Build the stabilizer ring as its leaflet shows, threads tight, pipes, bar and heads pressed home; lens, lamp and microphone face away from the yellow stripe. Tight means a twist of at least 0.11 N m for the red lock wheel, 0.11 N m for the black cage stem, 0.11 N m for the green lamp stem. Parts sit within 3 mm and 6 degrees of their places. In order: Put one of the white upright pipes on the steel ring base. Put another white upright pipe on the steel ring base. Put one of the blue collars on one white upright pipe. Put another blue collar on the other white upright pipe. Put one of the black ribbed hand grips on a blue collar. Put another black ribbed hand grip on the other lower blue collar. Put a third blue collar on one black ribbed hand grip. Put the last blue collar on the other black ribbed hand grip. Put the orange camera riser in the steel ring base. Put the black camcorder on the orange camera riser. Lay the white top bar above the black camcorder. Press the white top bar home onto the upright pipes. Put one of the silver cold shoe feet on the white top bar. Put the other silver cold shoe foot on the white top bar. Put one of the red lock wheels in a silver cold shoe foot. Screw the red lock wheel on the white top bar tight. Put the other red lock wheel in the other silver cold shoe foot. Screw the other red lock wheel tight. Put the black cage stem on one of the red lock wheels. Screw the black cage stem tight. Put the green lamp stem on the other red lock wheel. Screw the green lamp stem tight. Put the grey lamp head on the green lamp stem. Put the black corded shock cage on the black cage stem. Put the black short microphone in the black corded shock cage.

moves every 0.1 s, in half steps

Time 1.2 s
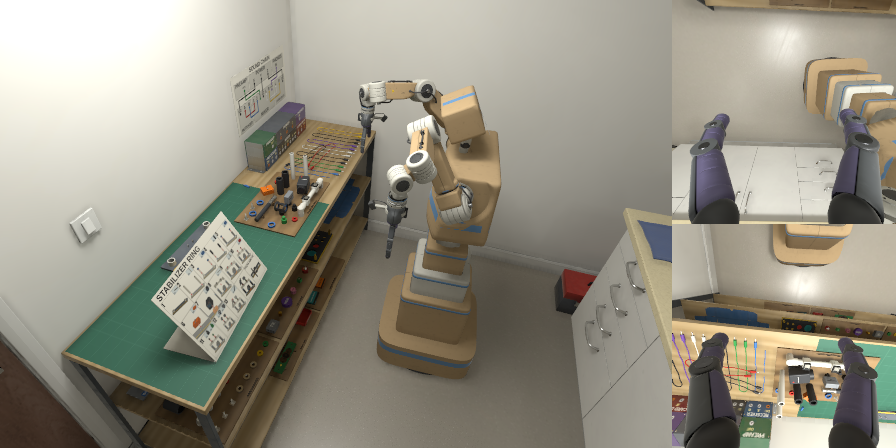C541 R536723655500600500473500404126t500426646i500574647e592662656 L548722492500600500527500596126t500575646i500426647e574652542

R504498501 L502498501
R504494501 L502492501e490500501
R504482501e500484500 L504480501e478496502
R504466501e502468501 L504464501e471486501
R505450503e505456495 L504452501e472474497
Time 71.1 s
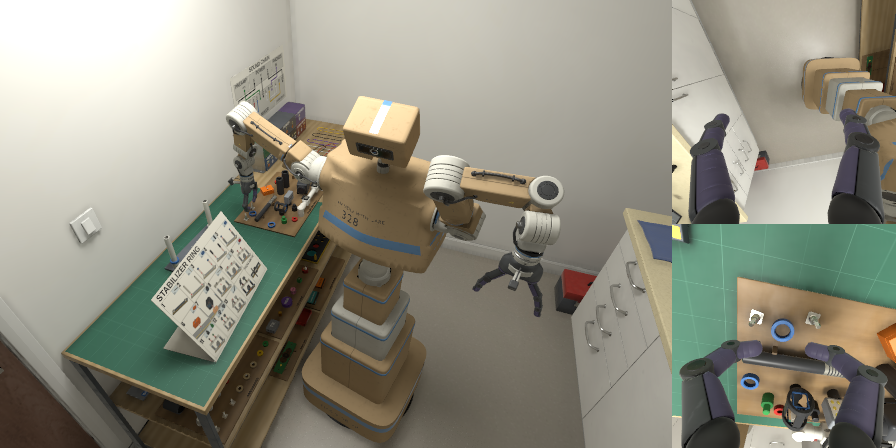C541 R407780607500600500520500598045t500469630i500530631e420659580 L608696408500600500415500552126t500575646i500426647e566629441

R502542501
R504516499
R504504499
hold
hold
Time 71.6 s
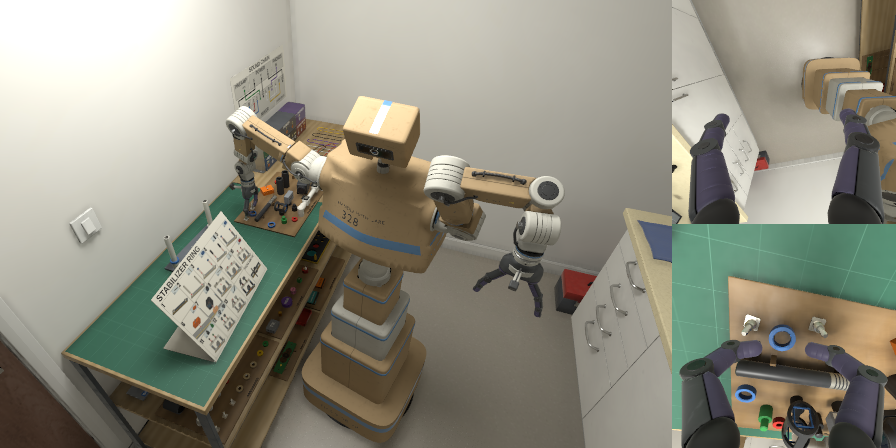C541 R407784607500600500520500598045t500469630i500530631e418664582 L608696408500600500415500552126t500575646i500426647e566629441

hold
R502510499
R504522499
R504526499
R502518499
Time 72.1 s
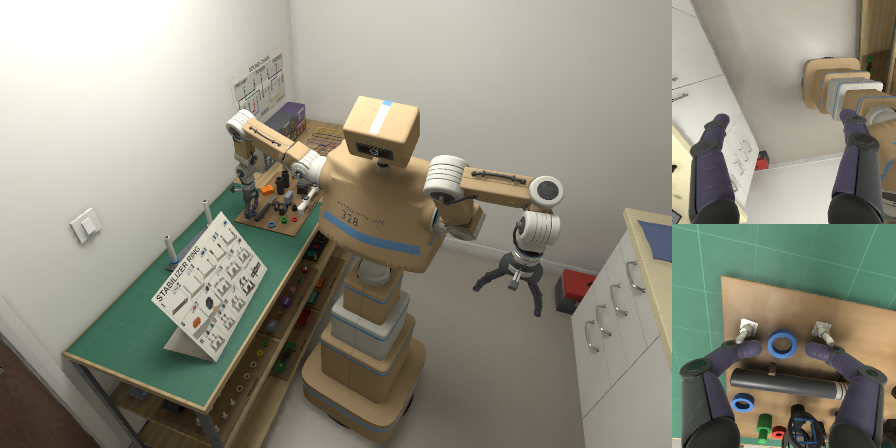C541 R407789606500600500520500598045t500469630i500530631e418667583 L608696408500600500415500552126t500575646i500426647e566629441

R502510499
hold
hold
Rt500507500i500495500
hold
R502496501i500495500
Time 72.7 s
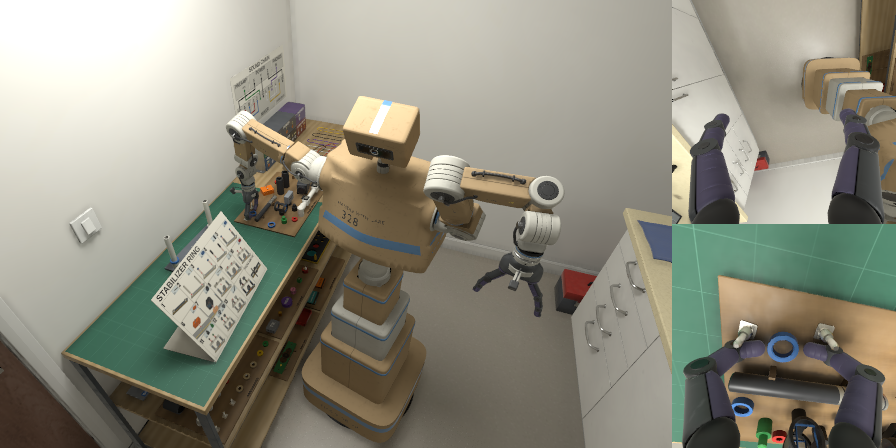C541 R407790606500600500520500598037t500473630i500527631e417668583 L608696408500600500415500552126t500575646i500426647e566629441

Rt500503500i500495500
Rt500502500i500495500
Rt500502500i500495500
Rt500498500i500499500
Rt500500499i500496498
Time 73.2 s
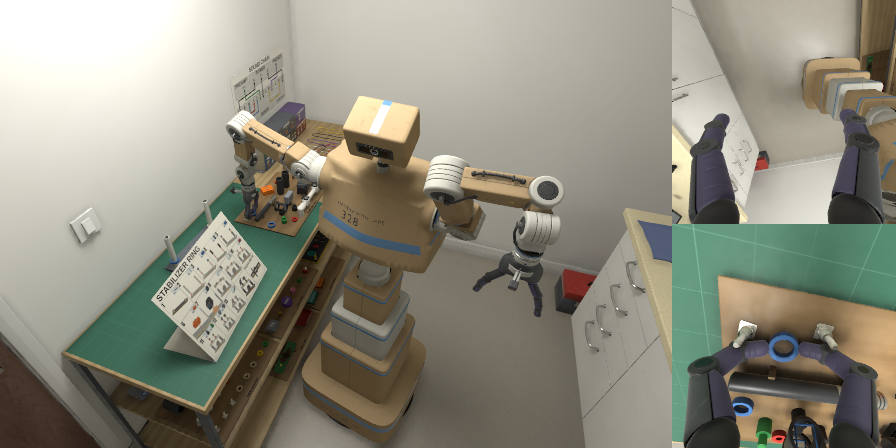C541 R407790606500600500520500598031t500475630i500523631e417668583 L608696408500600500415500552126t500575646i500426647e566629441

Rt500501498i500495497
Rt500504499i500494498
hold
Ri500496499
Rt500504499
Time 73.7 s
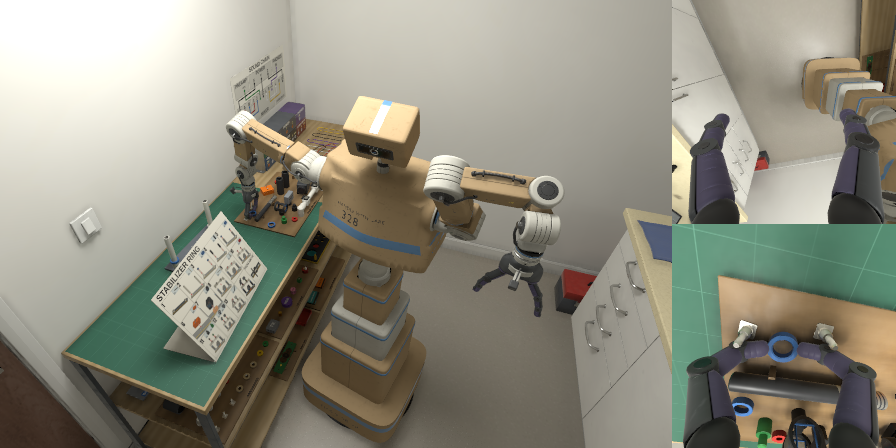C541 R407790606500600500520500598029t500476630i500521630e417668583 L608696408500600500415500552126t500575646i500426647e566629441

R502494501
R502480501
R499462498500506500500
R489434490500526500500
R475412482500550500500
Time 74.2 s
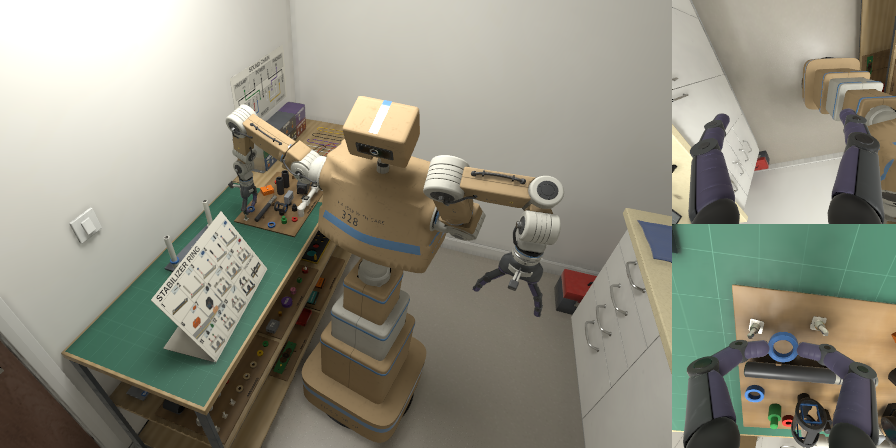C541 R405780605500600501532500595029t500476630i500521630e419662581 L608696408500600500415500552126t500575646i500426647e566629441

R462412473498574501500
R452426467498590499500
R447438464499596498500
R445440465499598498500
R447440464500598500500
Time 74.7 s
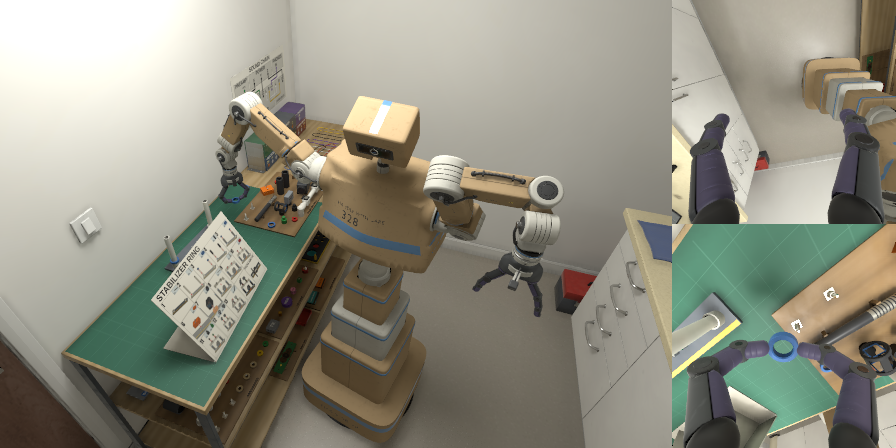C541 R394764597500600500587500550029t500476630i500521630e425648578 L608696408500600500415500552126t500575646i500426647e566629441

R450440466500598500500
R449438464500600500500
R447440464500598500500
R447440464500598500500
R448440466500598500500
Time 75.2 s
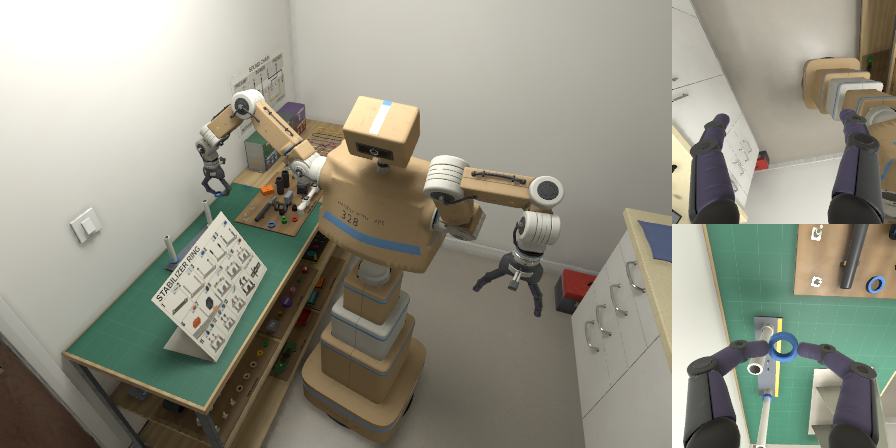C541 R380749588500600500594500465029t500476630i500521630e427644576 L608696408500600500415500552126t500575646i500426647e566629441

R447440464500600500500
R450446466500596500500
R462478473500576500500
R472510480498556501500
R487526491498530501500
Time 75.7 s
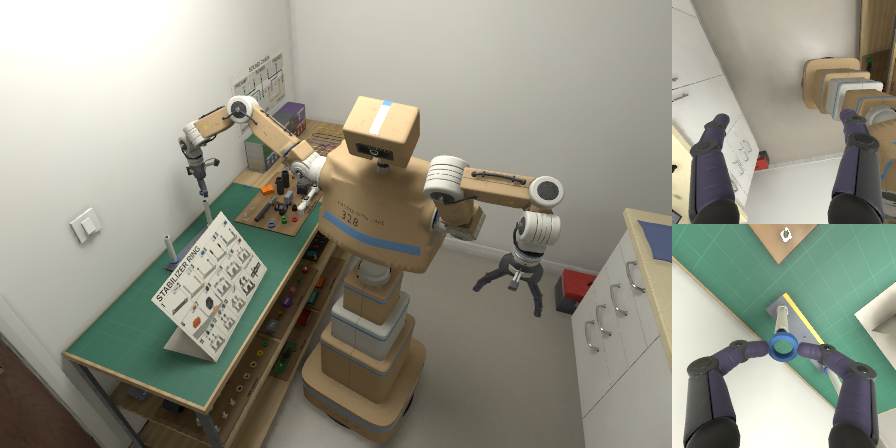C541 R367742580500600500543500410029t500476630i500521630e423647574 L608696408500600500415500552126t500575646i500426647e566629441

R497524497
R502512499
hold
R504498501
hold
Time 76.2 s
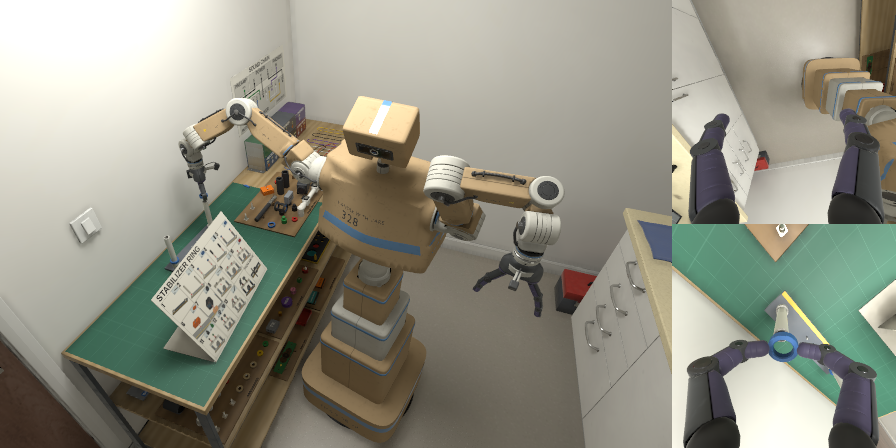C541 R367745579500600500541500409029t500476630i500521630e422650574 L608696408500600500415500552126t500575646i500426647e566629441

hold
hold
R503506503505500503500
R501516504510500506500
R503522503
R502524501504500501500
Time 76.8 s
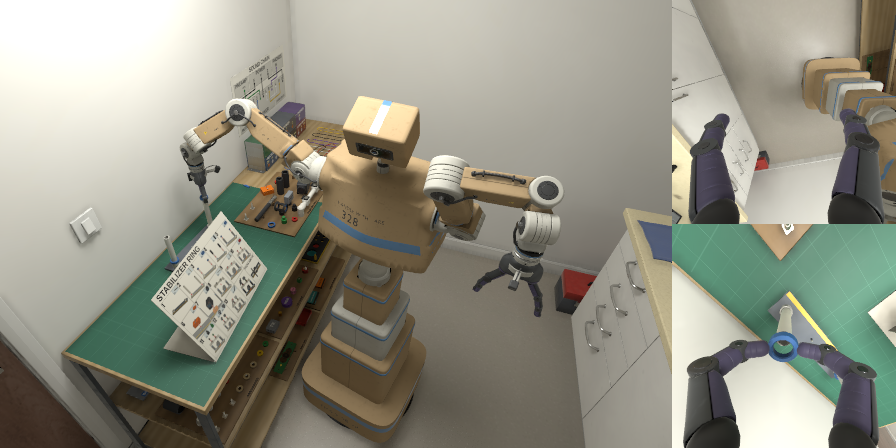C541 R367748580498600504541504409029t500476630i500521630e421650574 L608696408500600500415500552126t500575646i500426647e566629441

R502518501
R502514501
R504514501
R504520501499500504500
R502524501494500516500
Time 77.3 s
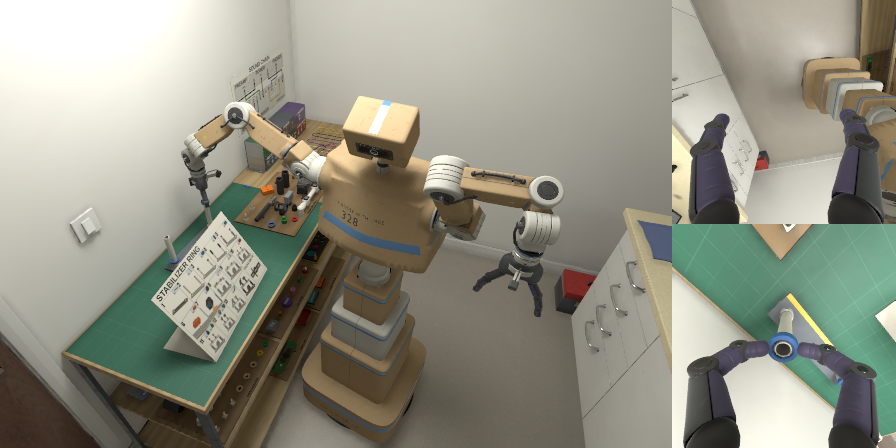C541 R367754580497600505541505409029t500476630i500521630e420653575 L608696408500600500415500552126t500575646i500426647e566629441

R502526501487500530500
R504526501483500538500
R504528501481500540500
R504528501481500540500
R502530499481500540500
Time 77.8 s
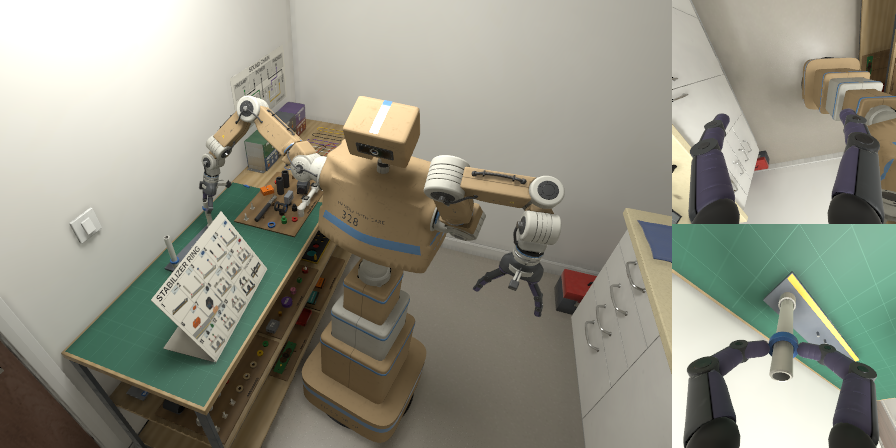C541 R366762580468594491540505408029t500476630i500522630e429655590 L608696408500600500415500552126t500575646i500426647e566629441

R502536499487500528500
R502546499492500517500
R502556501
R502558501
R504554501
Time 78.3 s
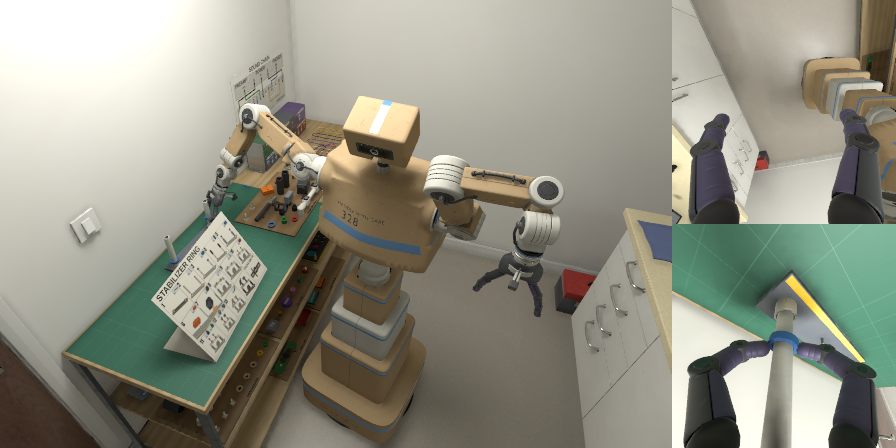C541 R366775580455588485539504408028t500477630i500521630e427665594 L608696408500600500415500552126t500575646i500426647e566629441

R504546501
R502534501
R502520499
hold
R504502501
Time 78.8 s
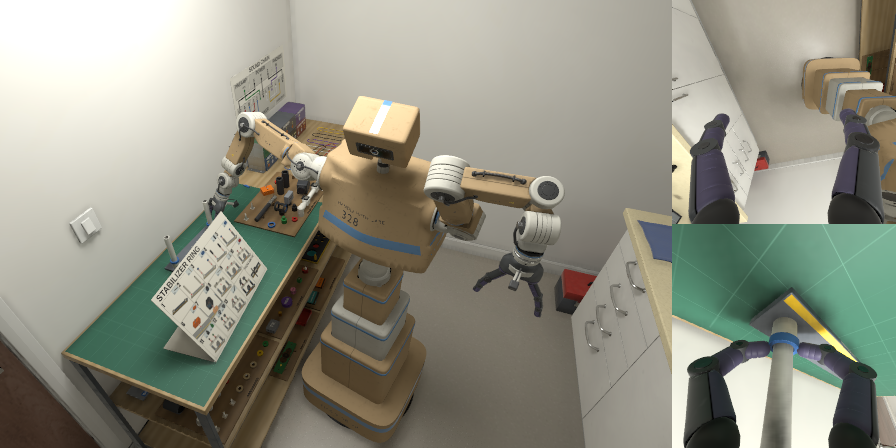C541 R366782580455588485539505408028t500477629i500522630e424671593 L608696408500600500415500552126t500575646i500426647e566629441

hold
hold
Rt500501500i500497500
Rt500500501i500499500
Rt500498500i500502500
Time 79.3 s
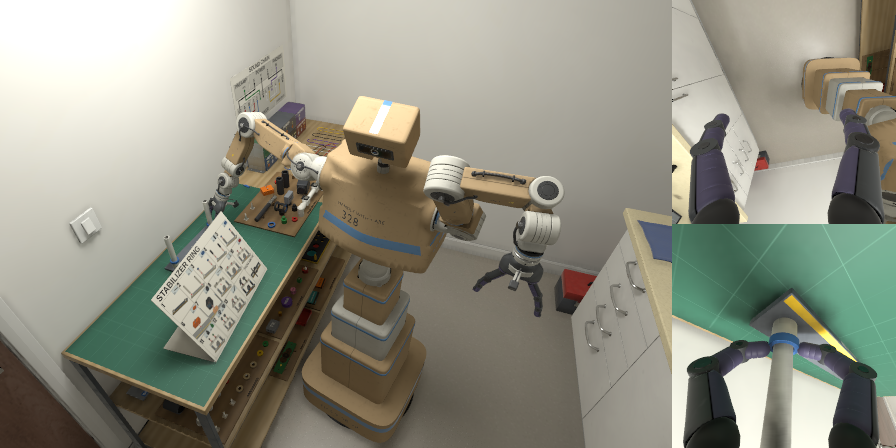C541 R366783580455588485539505408029t500477629i500522631e424671593 L608696408500600500415500552126t500575646i500426647e566629441

Rt500495501i500504500
Rt500491500i500508499
Rt500492501i500508500
Rt500496501i500505500
hold
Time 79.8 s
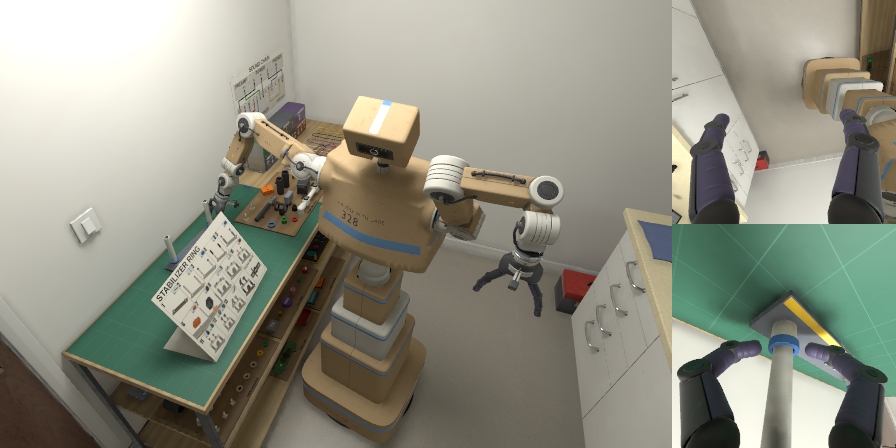C541 R366783580455588485539504408046t500468630i500530630e424671593 L608696408500600500415500552126t500575646i500426647e566629441

R502488499i500501500
R502472499
R502446501t500499500
R502414501
R504392501
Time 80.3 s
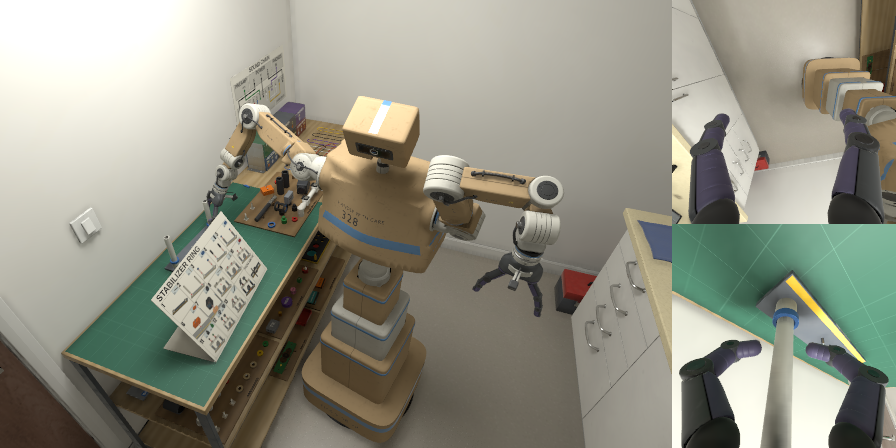C541 R366770580455588485539505408047t500468630i500531630e428664594 L608696408500600500415500552126t500575646i500426647e566629441

R504380501
R508386514501486496500
R516394537503464489500
R526422561508442483500
R536454582513424480500
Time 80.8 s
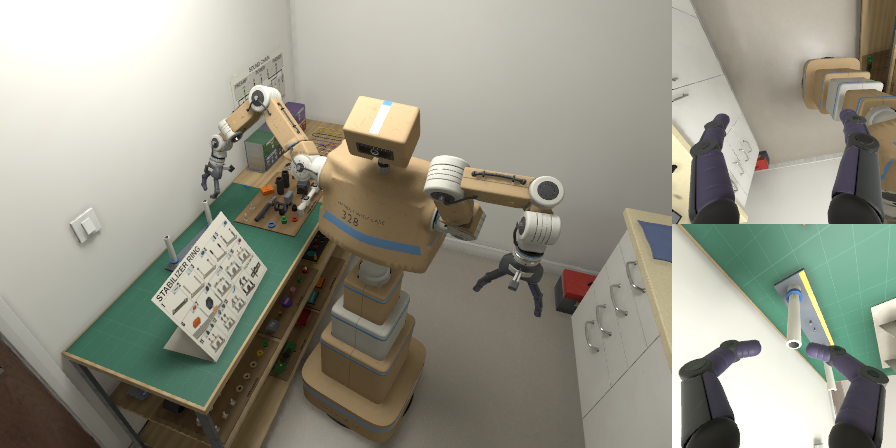C541 R370746588467592478564505423047t500468630i500531630e439647593 L608696408500600500415500552126t500575646i500426647e566629441

R538482581514420482500
R536494573515428486500
R529496556514446490500
R522496536511464493500
R513496519505480497500
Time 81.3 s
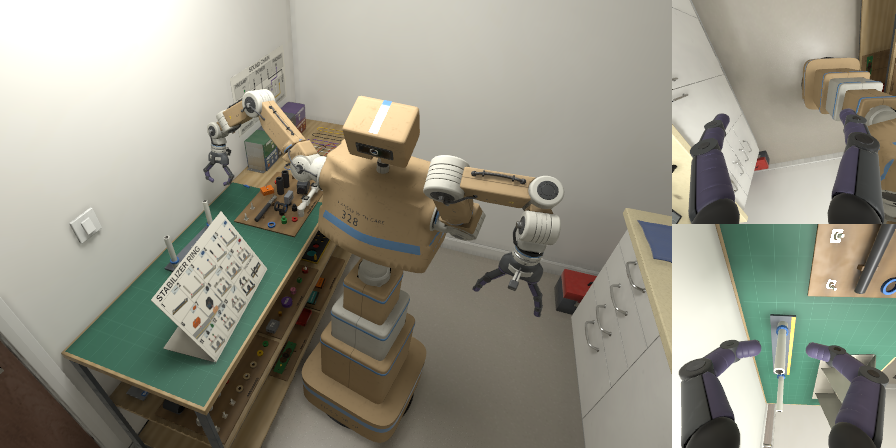C541 R377745603489597478593503464047t500468630i500531630e434649590 L608696408500600500415500552126t500575646i500426647e566629441

hold
R503498503
hold
hold
B499503494
B497513481
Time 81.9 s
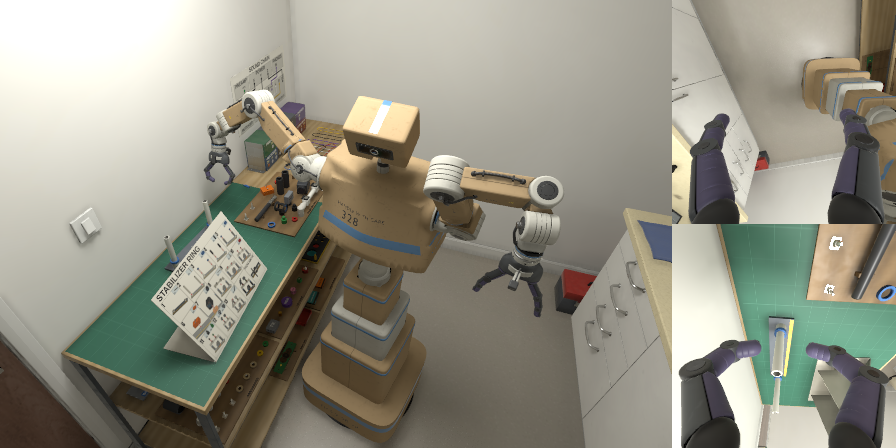C541 R378746604489597478594502465047t500468630i500531630e434649591 L607696407500600500415500553126t500575646i500426647e566629441

B494526463
B493536450
B492541443
B492538447
B494528459
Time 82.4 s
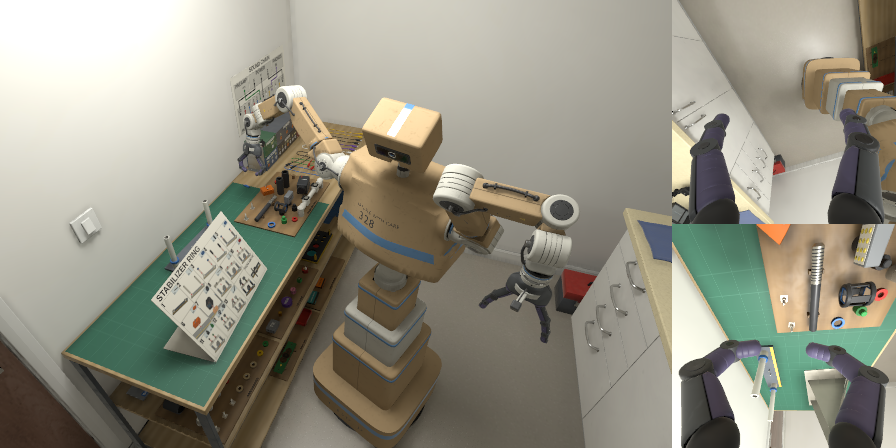C541 R412744623485597480587503450047t500468630i500531630e464649600 L607696391500600500425499566126t500575646i500426647e570629431

B497515477
hold
hold
hold
hold
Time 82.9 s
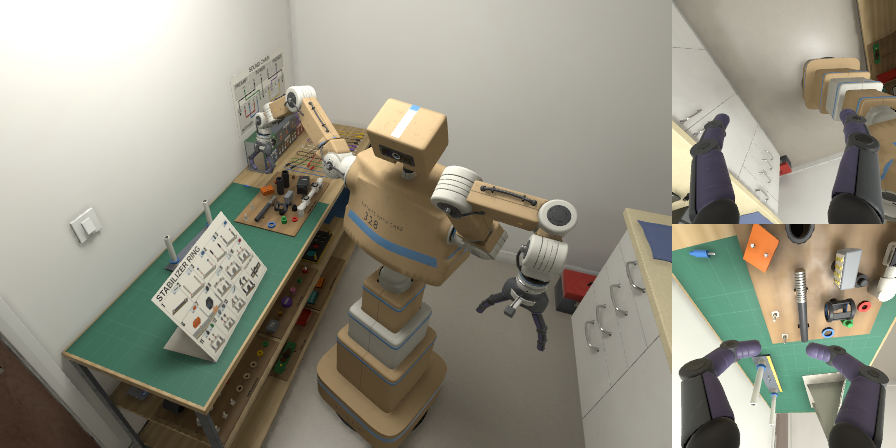C541 R419746627485597480585502447047t500468630i500531630e471650602 L603696388500600500428500569126t500575646i500426647e569629429

hold
hold
hold
hold
hold
